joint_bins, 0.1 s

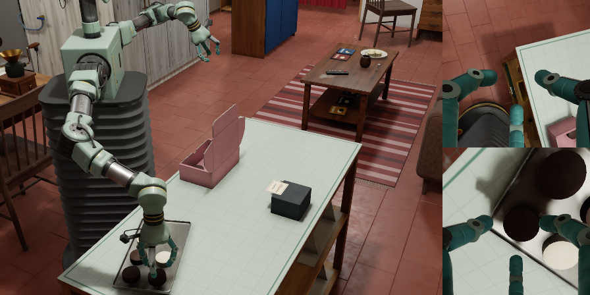R joints 2 84 -24 68 103 -76 -80, 295 -743 65, -2 -18 -98, 9 98 -18, 61, tips 0 -39 146, 33 19 146, -33 19 146. L joints 93 67 -75 127 -146 119 4, 472 346 334, 45 14 -88, 88 -25 41, 50, tips 0 33 147, 29 -17 147, -29 -16 147. Torso joints 413. Base. Camera 476 -1827 1097, 1 86 -50, 100 -2 -1

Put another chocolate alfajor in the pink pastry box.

129 124 127 126 124 130 127 118 128 125 128 130 129 128 126 130 128 128 128 128 128 128 128 128 90 128 128 128 128 128 128 128 128 128 128 128 128 128
